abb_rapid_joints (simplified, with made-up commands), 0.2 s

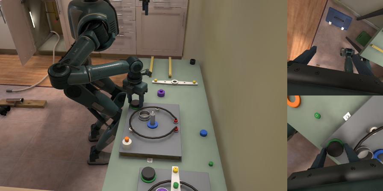R joints 109 123 -117 136 -105 89 150, 204 -437 61, 0 0 -100, 72 -69 0, 55. L joints -17 113 25 106 113 -89 25, 387 402 250, 0 0 -100, 0 -100 0, 110. Torso joints 280. Base. Camera 109 -1303 741, 12 80 -59, 99 -15 0
T_ROB_R: MoveAbsJ [108.8,122.6,-117.2,135.8,-105.0,89.2,149.5], v10, fine, tool0;
T_ROB_R: g_MoveTo 55.4;
T_ROB_L: MoveAbsJ [-17.4,113.4,24.8,106.4,112.9,-89.1,24.8], v10, fine, tool0;
T_ROB_L: g_MoveTo 110.0;
Set_torso [279.9];
Set_base [0.0,0.0,0.0];

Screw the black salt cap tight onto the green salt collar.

T_ROB_R: MoveAbsJ [107.8,122.3,-116.7,135.7,-104.7,88.6,142.9], v20, fine, tool0;
T_ROB_R: g_MoveTo 60.4;
Set_base [0.1,0.2,0.0];
